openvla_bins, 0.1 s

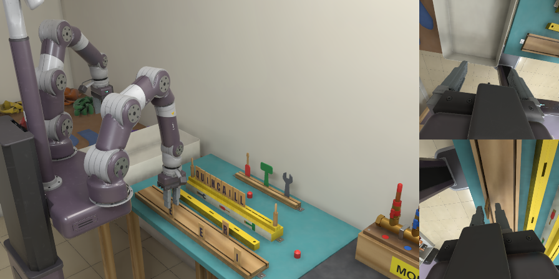R -140 233 1729, -4 93 38, 77 -21 61, 28. L -433 -106 1930, 3 91 42, 64 31 -70, 94. Base. Camera 1860, -2 -91 -42

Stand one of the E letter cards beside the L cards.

128 129 128 128 128 128 75 128 128 128 128 128 128 255 128 128 128
